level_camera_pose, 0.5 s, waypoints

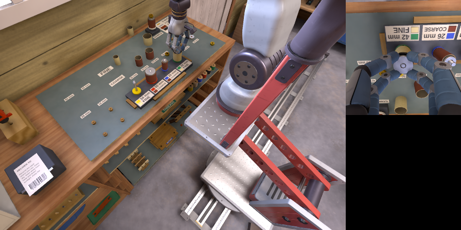R 27 514 662, 0 100 0, -66 -1 -75, 12, tips 19 -14 145, 18 14 144, -18 14 144, -18 -14 144. Base. Camera 1444, 1 87 49, 100 -1 0
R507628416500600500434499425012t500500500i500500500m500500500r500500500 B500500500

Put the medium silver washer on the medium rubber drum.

R507630416500600500434500425000t499509496i501488495m501488496r501513495
